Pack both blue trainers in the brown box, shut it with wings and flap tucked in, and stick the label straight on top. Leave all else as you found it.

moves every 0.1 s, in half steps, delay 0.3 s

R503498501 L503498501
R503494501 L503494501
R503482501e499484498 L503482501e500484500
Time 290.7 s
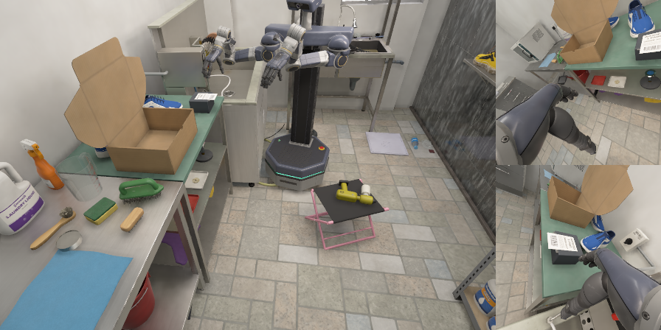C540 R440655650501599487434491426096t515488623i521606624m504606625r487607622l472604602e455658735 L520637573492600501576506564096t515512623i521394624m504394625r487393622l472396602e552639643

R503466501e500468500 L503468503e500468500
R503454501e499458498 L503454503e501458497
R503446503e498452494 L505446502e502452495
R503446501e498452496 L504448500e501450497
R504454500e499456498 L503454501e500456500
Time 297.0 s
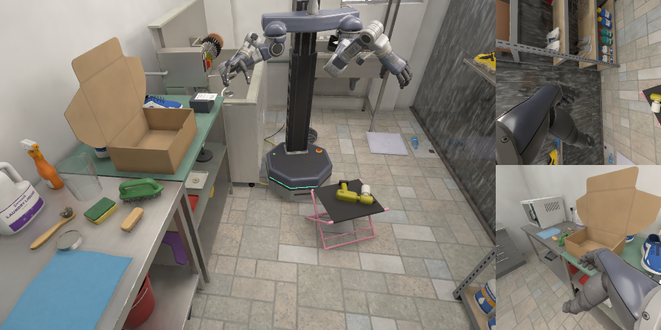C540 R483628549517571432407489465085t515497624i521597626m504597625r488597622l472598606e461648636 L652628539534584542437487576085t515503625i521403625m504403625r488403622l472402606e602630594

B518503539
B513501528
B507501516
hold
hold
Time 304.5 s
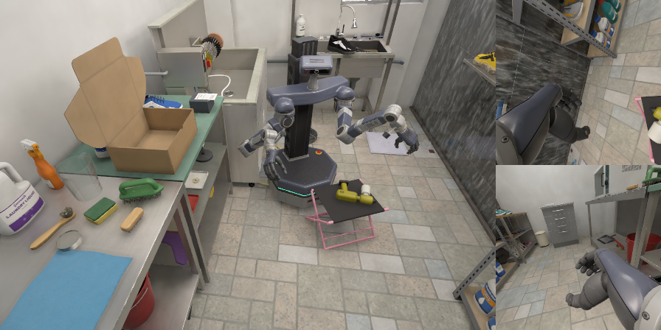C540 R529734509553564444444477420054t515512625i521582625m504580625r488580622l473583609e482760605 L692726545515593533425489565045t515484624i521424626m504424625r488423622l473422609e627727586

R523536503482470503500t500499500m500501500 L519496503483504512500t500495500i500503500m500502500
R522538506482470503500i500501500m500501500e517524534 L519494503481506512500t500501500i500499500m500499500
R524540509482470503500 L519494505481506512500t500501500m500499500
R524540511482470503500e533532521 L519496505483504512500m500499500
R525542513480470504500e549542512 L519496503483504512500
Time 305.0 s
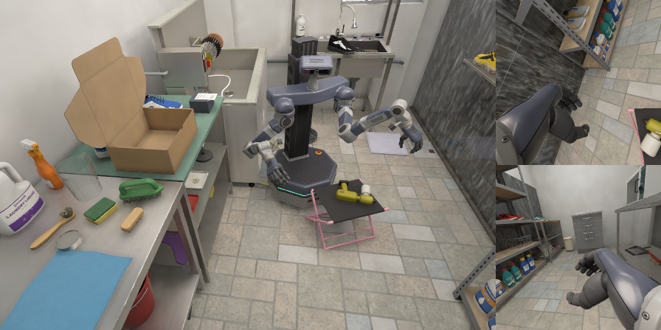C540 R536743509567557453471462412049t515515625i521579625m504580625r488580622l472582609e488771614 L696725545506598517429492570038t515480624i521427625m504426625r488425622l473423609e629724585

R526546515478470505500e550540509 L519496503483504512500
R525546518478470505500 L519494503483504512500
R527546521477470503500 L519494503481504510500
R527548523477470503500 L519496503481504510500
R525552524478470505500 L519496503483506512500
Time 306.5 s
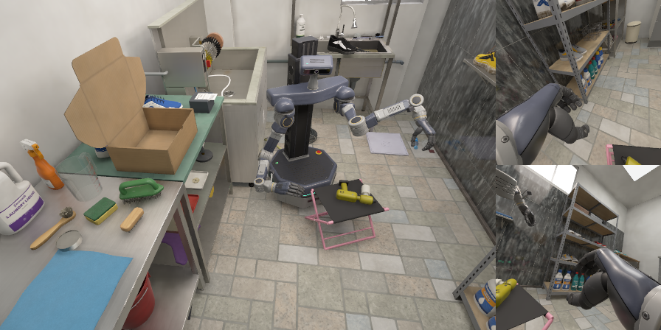C540 R558786529588546488537418456050t515514625i521579625m504580625r488580622l472582609e512788619 L710721544473592470439508579041t515481624i521425625m504425625r488425622l473423609e642713585

R530568546477474503500e498496479 L517496504483504512500
R534570549477472503500e494494476 L516496502482504510500
R535574550476472504500e499494472 L518498501482504510500
R536576548477474503500e505496472 L513498501487504510500
R537574545479478502500e510498472 L512498502490504507500
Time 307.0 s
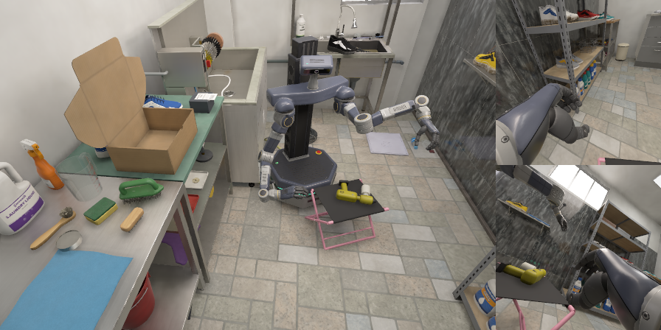C540 R567805541588547501546412486050t515514625i521579625m504580625r488580622l472582609e512788615 L714720544462582457442514580041t515481624i521425625m504425625r488425622l473423609e649709586

R530560535486484502500e510498478 L510498502492502506500
R523540523492492501500e509498485 L508496503492502506500
R514520512496496502500
hold
hold
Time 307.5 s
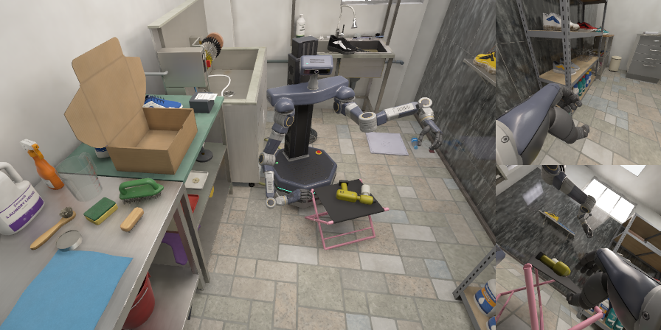C540 R576824553587549510548413511050t515514625i521579625m504580625r488580622l472582609e514787608 L717719543455574450443519580041t515481624i521425625m504425625r488425622l473423609e654708587

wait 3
R497498499 L500500500
hold
L498500501
R500500500
hold
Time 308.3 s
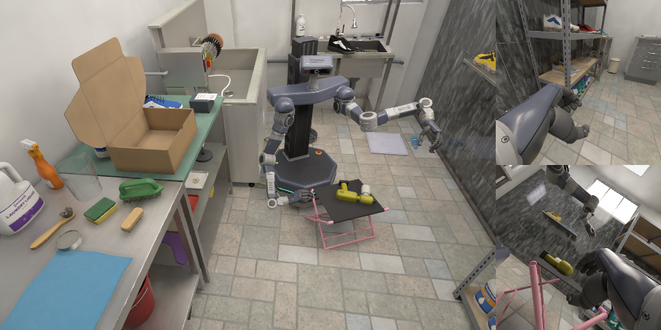C540 R577825554586549510548413512050t515514625i521579625m504580625r488580622l472582609e514787607 L718719543454573449443520580041t515481624i521425625m504425625r488425622l473423609e655708587

R503500501t500504500i500496500m500496500r500496500l500496500
R513506505t500507500m500498500
R527514508t500503500i500497500m500497500r500497500l500497500
R536520508t500508499i500496500m500497500
R539522509t500499500i500499500m500498500
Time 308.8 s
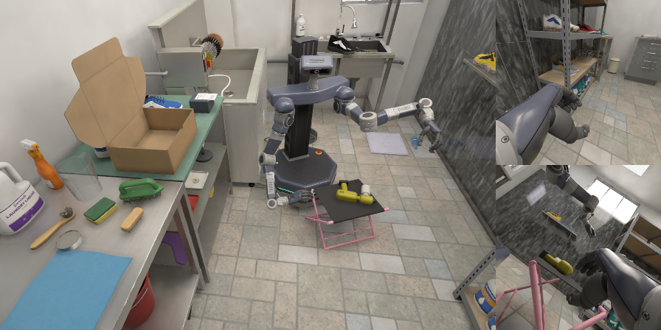C540 R577825553586549510548413512049t515515625i521579625m504579625r488579622l472581609e514787607 L718719543454573449443520580041t515481624i521425625m504425625r488425622l473423609e655708587

R539518509
R534512509
R527506508i500501500
R522502506
R512500503
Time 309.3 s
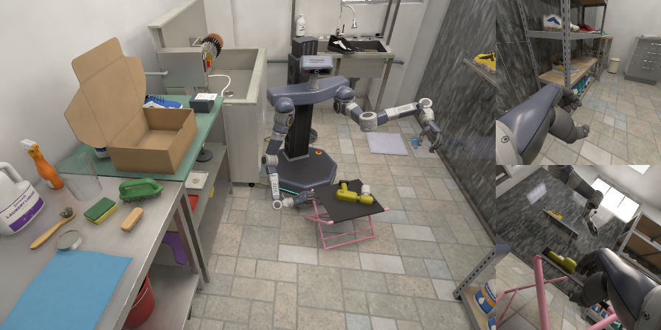C540 R586830556586549510548413512040t515520624i521574625m504575625r488576622l472578609e518788606 L718720543454573449443520580041t515481624i521425625m504425625r488425622l473423609e655708587

hold
hold
R508500503t500505500i500496500m500496500r500496500l500496500
R518500506i500495500m500495500r500495500l500495500
R523498508t500506500i500495500m500495500r500495500l500495500
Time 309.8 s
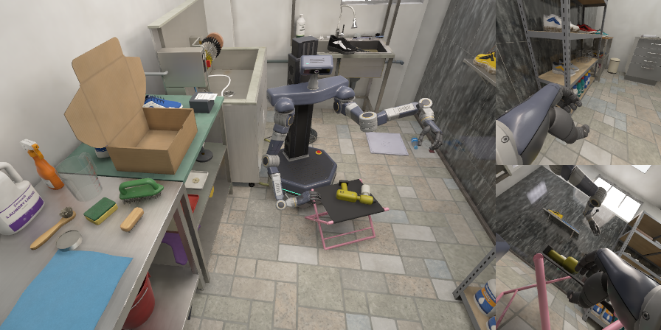C540 R591832557586549510548413512042t515518625i521575625m504575625r488576622l472578609e520789606 L718720543454573449443520580041t515481624i521425625m504425625r488425622l473423609e655708587

R523498508t500505500i500495500m500495500r500495500l500495500
R525500507t500501500i500499500m500499500r500495500l500495500
R525500507t501508498i500495499m500498499l500497500e502500499
R522498506t500502500i500498500m500498500
R518498506t500506499i500496500m500498500
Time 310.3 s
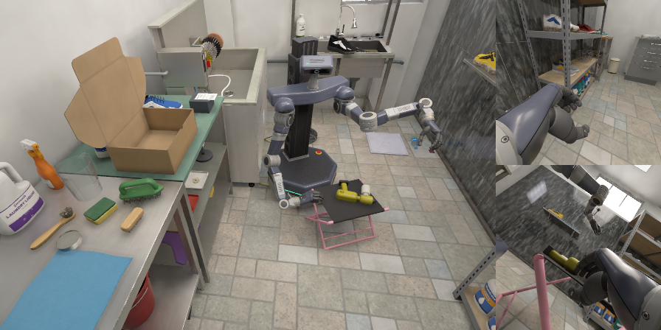C540 R596832558586550510548413512029t515525625i521569625m504568625r488570622l472571609e522789607 L718719543454573449443520580041t515481624i521425625m504425625r488425622l473423609e655708587

R511500504t500510498i500495499m500497500
Rt500499500i500501500m500499500
R500498500i500502500
Rt499498502i500498501m500497501r500496500l500496500
Ri500496500m500496500r500495500l500495500
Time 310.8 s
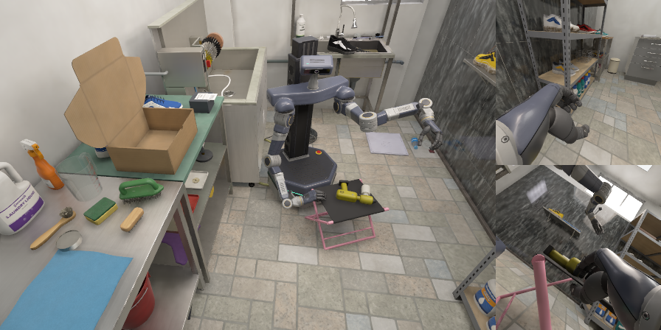C540 R601832560586549510548413512015t515534623i521563625m504566625r488567622l472569609e523790607 L718720543454573449443520580041t515481624i521425625m504425625r488425622l473423609e655708587

Rt500504500m500495500r500495500l500495500
Rt500506500i500495500m500494500r500495500l500495500
Rt500506500m500495500r500495500l500495500
Ri500496500m500495500r500495500l500494500
Rt500501500i500494500m500494500r500495500l500494500
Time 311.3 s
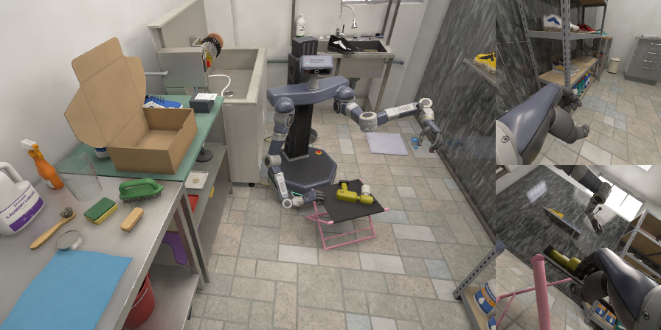C540 R601832559586549510548413512014t515532625i521561625m504561625r488562622l472564609e523790607 L718720543454573449443520580041t515481624i521425625m504425625r488425622l473423609e655708587

Rt501506498i500497499m500498499r500494500l501494500
Rt502519493i499492497m500496497
Rt503530487i499487494m500494496
Rt504531485i499484493m500492495r500495498
Rt503528487m501491495r501494497
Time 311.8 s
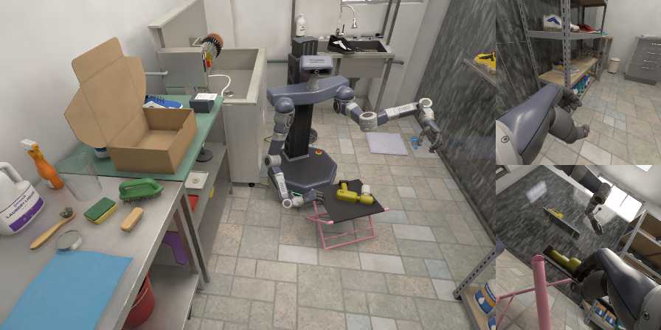C540 R601832559586549510548413512006t515536625i521557626m504557626r488554622l472555609e523790607 L718719543454573449443520580041t515481624i521425625m504425625r488425622l473423609e655708587

Rm501490495
Rt503526488
Rm500491496
hold
R506498499
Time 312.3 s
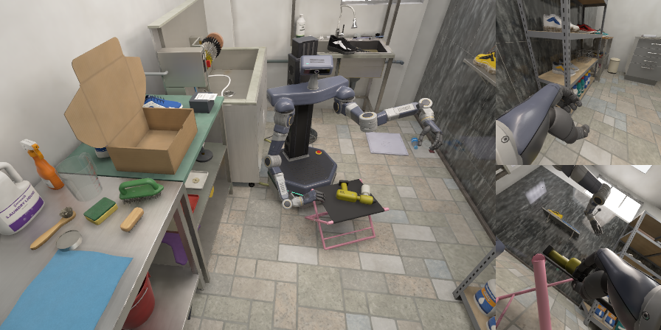C540 R601832560587548510547412512002t515540623i521556625m504557625r488553622l473554609e523790607 L718720543454573449443520580041t515481624i521425625m504425625r488425622l473423609e655708587

R513498499
R517500499
R519504498
R515506500
R512506502
hold
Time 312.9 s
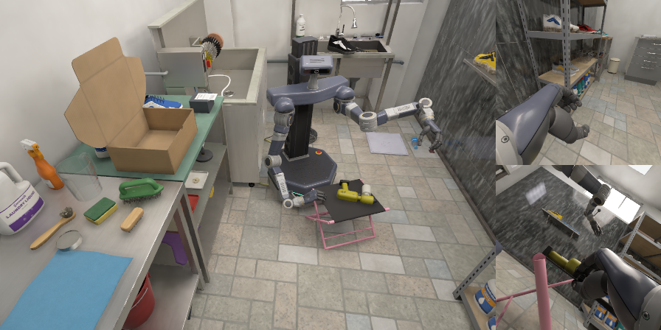C540 R603831559588547510546412513001t515540623i521556625m504557625r488553621l473554609e524790607 L717719543454573449443520580041t515481624i521425625m504425625r488425622l473423609e655708587

hold
R522506501
R539506501
R550508500
R555512502t503527487m501493497r500497499
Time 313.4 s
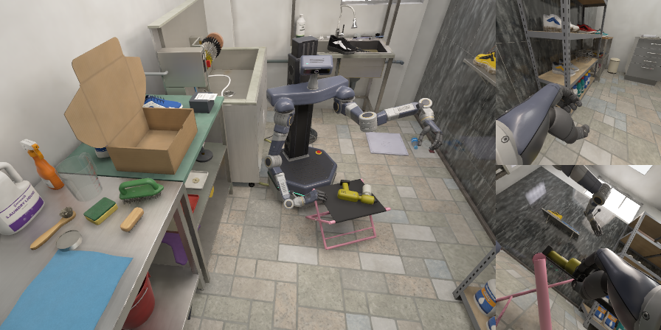C540 R604831559588547510546412513001t515540623i521556625m504556624r488553621l473554609e524790606 L717719543454573449443520580041t515481624i521425625m504425625r488425622l473423609e655708587

R550506500 L501498502
R548504499
R549504497
R549504498
R548504499e515494478
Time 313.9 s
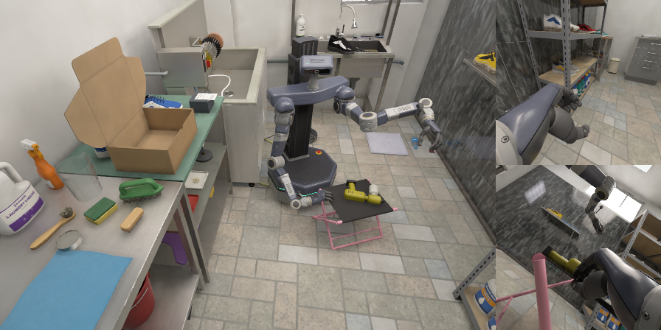C540 R616831559588547510546412513001t516540623i521555625m504556624r488552621l473554609e528790602 L718719543454573449443520580041t515481624i521425625m504425625r488425622l473423609e655708587

R548504499e516492476
R549504498
R549506498
R548506499e532498488
R547504497e536498493
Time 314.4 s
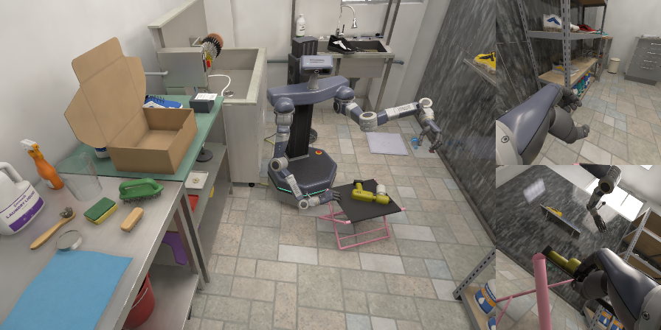C540 R628831559588547510546412512001t516540623i521555625m504556624r487553621l473554609e533788597 L718719543454573449443520580041t515481624i521425625m504425625r488425622l473423609e655708587

R549504498e537496491
R549504498e537494491
R549506497e541492489
R547504497e541490489
R545504498e542490491
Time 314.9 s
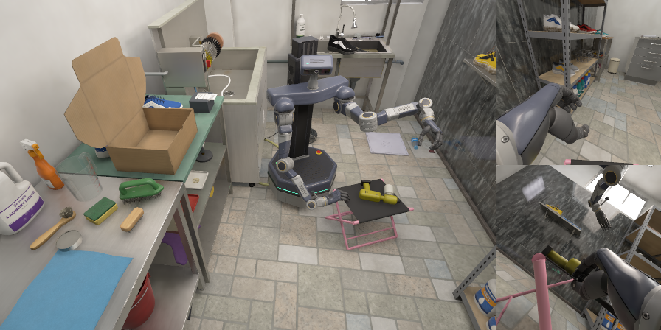C540 R640831558588547510546412512001t516540623i521555625m504556624r487553621l473554609e543787593 L718719543454573449443520580041t515481624i521425625m504425625r488425622l473423609e655708587

R540504498e538490492
R528504499e524492494
hold
hold
hold
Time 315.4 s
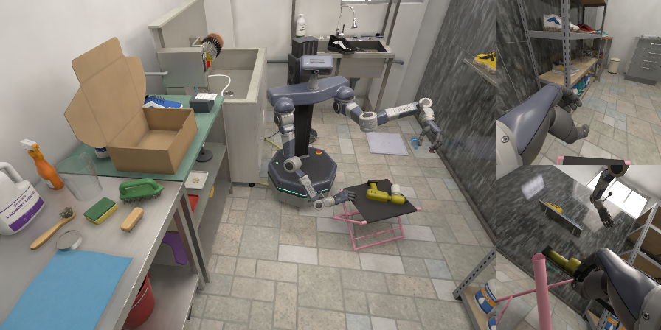C540 R650831558588547510546412512001t516540623i521555625m504556624r487553621l473554609e554785591 L718719543454573449443520580041t515481624i521425625m504425625r488425622l473423609e655708587

Rt501514495i500493498m500496499r500498499
Rt500501500i500499500m500499500r500499500
Rt500499500i500502500m500502500r500502500l500502500
Rt500499500i500503500m500504500r500503500l500503500
Rt500499499i500504500m500505500r500504500l500505500
Rt500495500i500506500m500506501r500510501l500509500
Rt499493500i500507500m500505501r500509500l500507500
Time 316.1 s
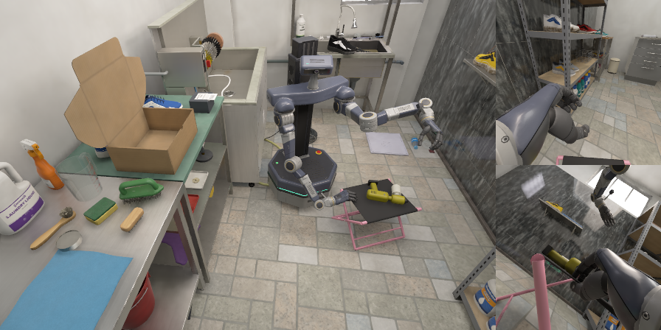C540 R651832558587548510547412512006t516536624i521557625m504557624r487554621l473555609e555784591 L718719543454573449443520580041t515481624i521425625m504425625r488425622l473423609e655708587

Rt499493501r500508500l500507500
Ri500502500m500502500l500505500
Rt500499500
R488498498t500494500i500505500m500507500r500507500l500508500
R469496494
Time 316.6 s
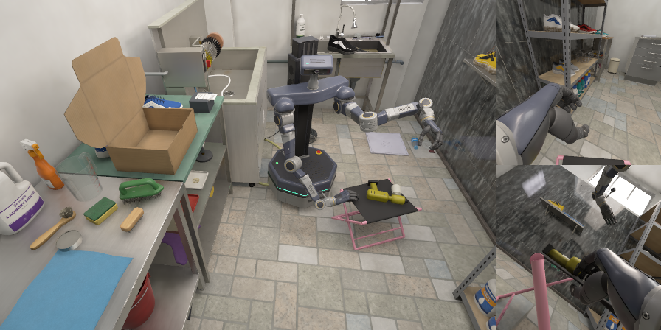C540 R651832558586549510548413512021t515529624i521566625m504564625r487565621l473565609e555784591 L718719543454573449443520580041t515481624i521425625m504425625r488425622l473423609e655708587

R451494488
R441492484
R440482471504502500500t500492500i500507500m500507500r500507500l500507500
R441466453513506501500t500484500i500516500m500515500r500513500l500515500
R442454436522508501500t500477500i500523500m500517501r500522500l500520498
